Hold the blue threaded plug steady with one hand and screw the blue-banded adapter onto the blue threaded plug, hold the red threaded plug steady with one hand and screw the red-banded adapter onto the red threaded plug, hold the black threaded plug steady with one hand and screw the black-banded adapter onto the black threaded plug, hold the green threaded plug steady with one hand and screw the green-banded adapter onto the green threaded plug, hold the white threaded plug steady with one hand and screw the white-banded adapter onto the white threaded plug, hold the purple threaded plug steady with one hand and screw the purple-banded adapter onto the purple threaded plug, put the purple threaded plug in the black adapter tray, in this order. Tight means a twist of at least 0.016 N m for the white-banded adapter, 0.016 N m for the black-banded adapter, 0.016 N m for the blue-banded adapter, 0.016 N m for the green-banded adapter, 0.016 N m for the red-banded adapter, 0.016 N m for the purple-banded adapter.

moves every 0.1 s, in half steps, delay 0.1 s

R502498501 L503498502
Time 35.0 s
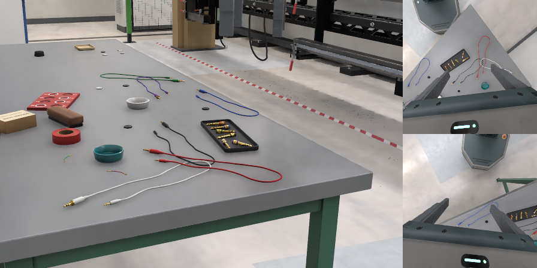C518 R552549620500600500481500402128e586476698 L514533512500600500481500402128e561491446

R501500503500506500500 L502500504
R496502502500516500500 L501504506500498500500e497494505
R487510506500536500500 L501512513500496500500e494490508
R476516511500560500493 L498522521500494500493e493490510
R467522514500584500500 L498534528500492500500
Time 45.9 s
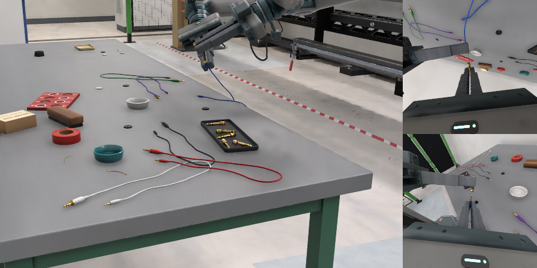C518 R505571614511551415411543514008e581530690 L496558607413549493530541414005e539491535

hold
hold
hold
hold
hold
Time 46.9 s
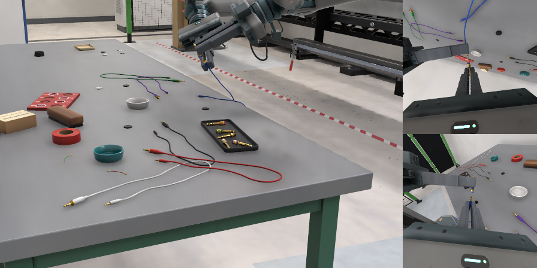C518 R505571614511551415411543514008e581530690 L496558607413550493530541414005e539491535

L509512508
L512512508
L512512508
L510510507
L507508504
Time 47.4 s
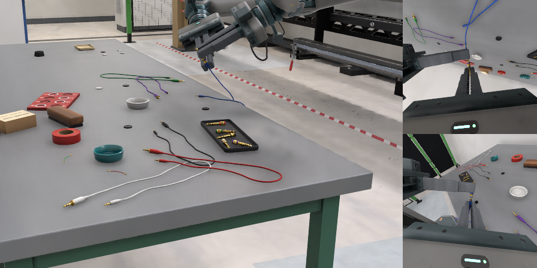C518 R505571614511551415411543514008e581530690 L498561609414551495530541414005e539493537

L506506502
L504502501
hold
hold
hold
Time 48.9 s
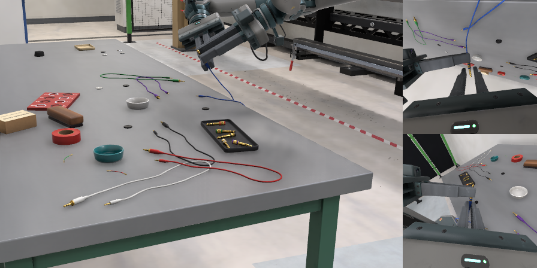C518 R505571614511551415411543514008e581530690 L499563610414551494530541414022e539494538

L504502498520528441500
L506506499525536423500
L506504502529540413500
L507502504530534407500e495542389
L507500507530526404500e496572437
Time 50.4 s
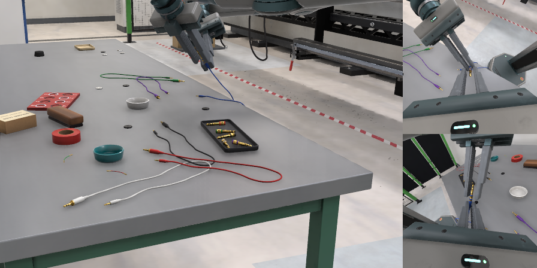C518 R505571614511551415411543514008e581529690 L501566612544576548588476458022e538513524

L502498497445402435500
L502496497440402434500
L503498499440404434500
L503498499440404434500
L503498499446410440494
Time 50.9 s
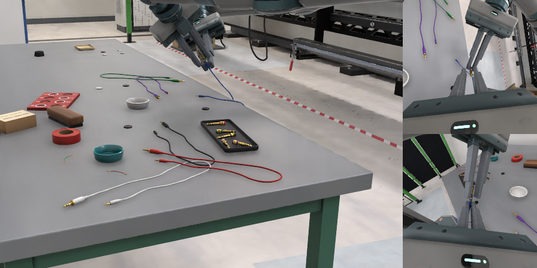C518 R505571614511551415411543514008e581529690 L501566612545574551560433544022e537511523

L502496497455426451500
L502496497470448466500
L502498497483472482500
L504498498
hold
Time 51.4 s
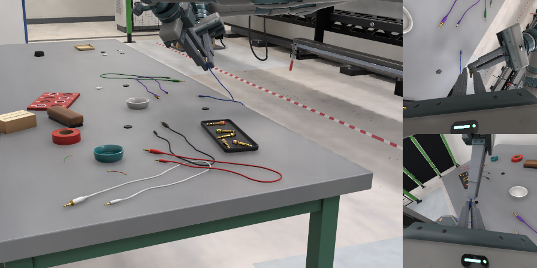C518 R505571614511551415411543514008e581529690 L501566612544574551515438577016e537510523

hold
L504498498500500500500
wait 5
L506498499
hold
hold
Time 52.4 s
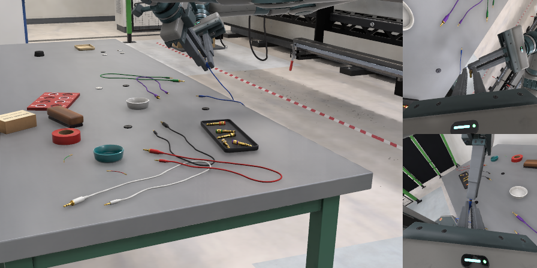C518 R505571614511551415411543514008e581529690 L502566612544574551513438578016e537509522

hold
L506496499500500500497
L507494500500500500492
hold
L506494499504506505500
L504496498521534523500
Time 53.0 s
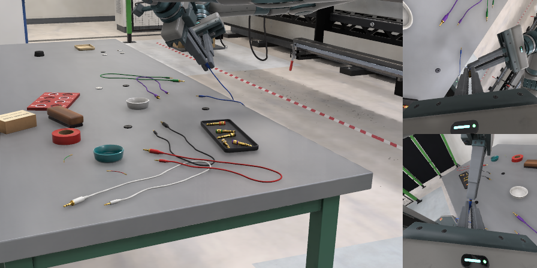C518 R505571614512551415411543514008e581529690 L502566612544574551513438578009e537509522

L504496498542568545500
L504498498557592562500
L504498498562602570500
L505498496563604571500
L505496496565606572500
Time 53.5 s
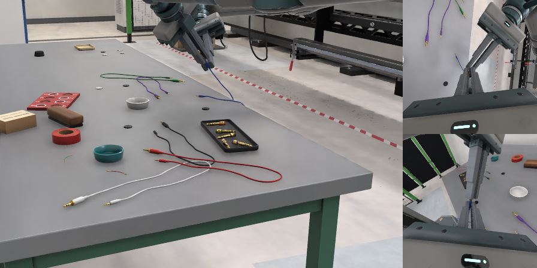C518 R505571614512551415411543514008e581529689 L502566613544574551568435534009e537512522

L505498496565606572500
L504498498564606574500
L502498497564606574500e501506513
L502498497564606574500
L502498497565606572500
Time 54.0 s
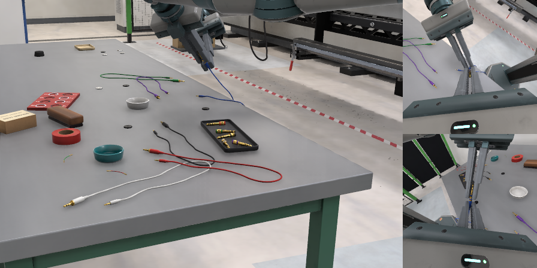C518 R505571614511551415411543514008e581529689 L502566613544574551587478457009e538515522

L502498497562606572500
L502498497562606572500
L502498497564606574500
L502498497565606572500
L501498498562600570500
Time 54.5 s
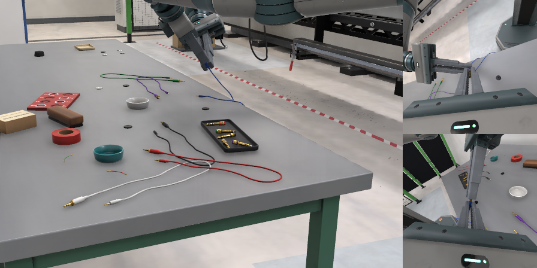C518 R504571614511551415411543514008e581529690 L502566612544574551526544414009e538517522

L501498498543570550500
L501496498523538527500
hold
hold
hold
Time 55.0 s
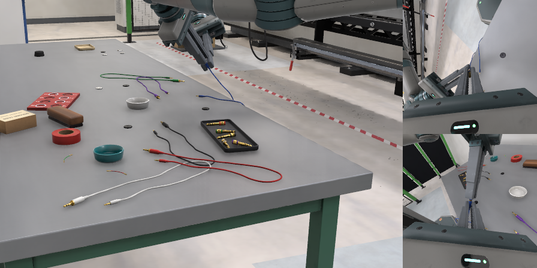C518 R504571614511551415411543514008e581529690 L502566612544574551470566431009e538519523

hold
L503498499479464477506
L503498499459430454500
L504496498442402435500
L504496498437396429500
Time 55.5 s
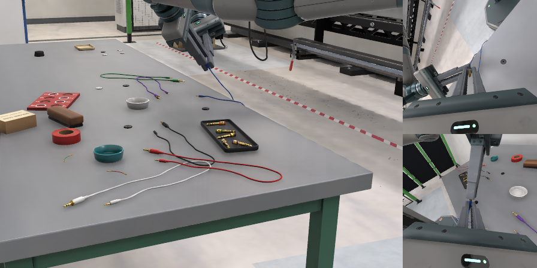C518 R505571614511551415411543514008e581529690 L502566613544574551496558419015e538518523

L502496497436394426500
L503498499436394426500
L503498499438394428500
L504498498437394429500
L502498497437394429500
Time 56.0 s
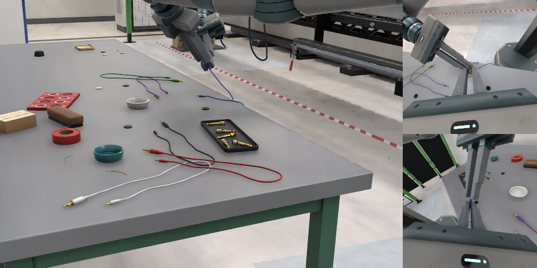C518 R505571614511551415411543514008e581529690 L502566613544574551580493440015e538515522

L504498498435394428500
L504498498436394426500
L504496498438394428500
L502496497437394429500e498482511
L502496497437394429500
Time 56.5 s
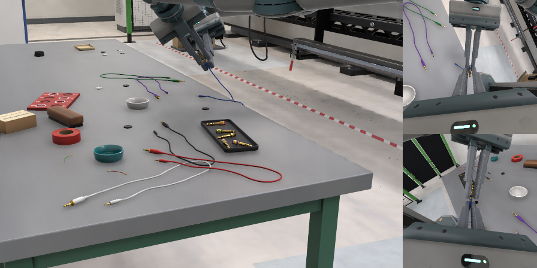C518 R505571614511551415411543514008e581529690 L502566612544574551580442515015e537513522

L503498499435394428500
L504498498436394426500
L503498499438394428500
L504498498438394428500
L504498498437394429500
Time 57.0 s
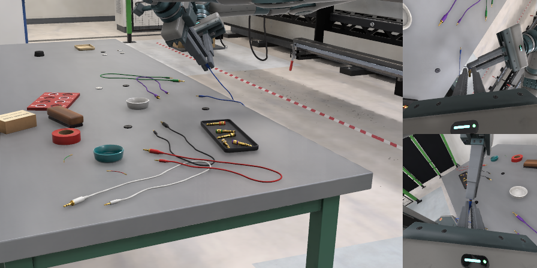C518 R505571614511551415411543514008e581529689 L502566613544573552495444583015e537509522

L504498498435396428500
L504496498435396428500e502478516
L503498499436394426500
L502496497435394428500
L502496497435394428500
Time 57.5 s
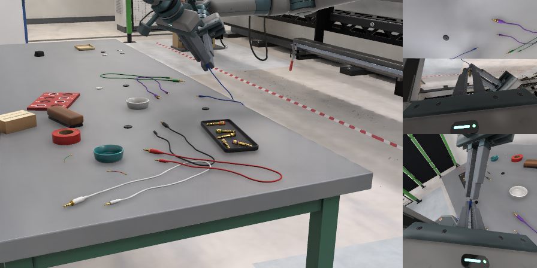C518 R505571614511551415411543514008e581530690 L502566613544573551420506560015e537504522

L504496498437396429500
L504498498438394428500
L504498498438394428500
L502498497440400431500
L504498498455430451500
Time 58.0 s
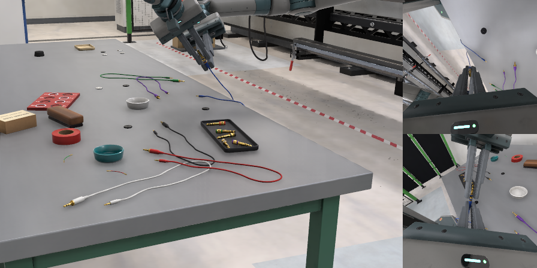C518 R505571614511551415411543514008e581530690 L502565612544574552419558486015e537500522

L503498499476462475500
hold
hold
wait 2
L502498497500500500494
hold
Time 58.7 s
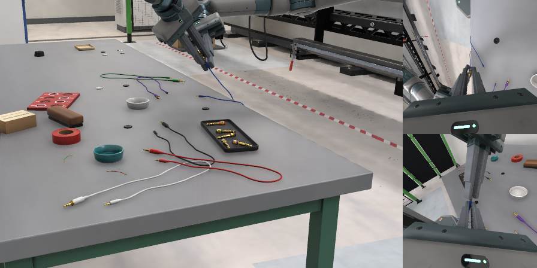C518 R505571614511551415411543514008e581530690 L502565613544574551436566460015e537498523

hold
L504498498500500500497
L504498498511518512500
L504498498532552535500
L504498498550582555500
